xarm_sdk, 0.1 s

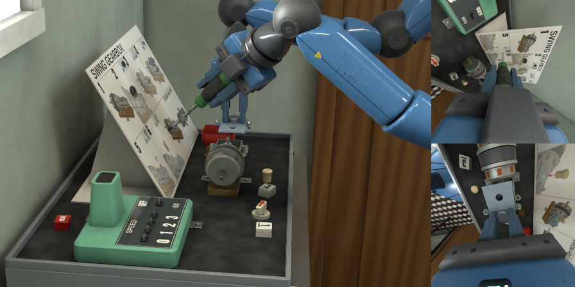R 646 -83 122, 0 0 -100, 100 7 0, 25. L 653 135 237, 66 -34 -67, 59 -31 74, 30. Base. Camera 428 1333 596, 17 -92 -35, -98 -18 2
right.set_servo_cartesian([646.2, -83.3, 121.9, -179.7, 0.1, 94.1])
right.set_gripper_position(222)
left.set_servo_cartesian([653.1, 134.9, 237.2, 132.1, 0.0, 62.5])
left.set_gripper_position(269)
base.move(0.0, 0.0, 0.0)

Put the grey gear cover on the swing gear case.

right.set_servo_cartesian([653.3, -80.5, 122.0, -180.1, -0.1, 94.1])
right.set_gripper_position(4)
left.set_servo_cartesian([652.3, 134.6, 237.9, 132.1, -0.1, 62.5])
left.set_gripper_position(0)
base.move(-0.1, 0.1, 0.0)
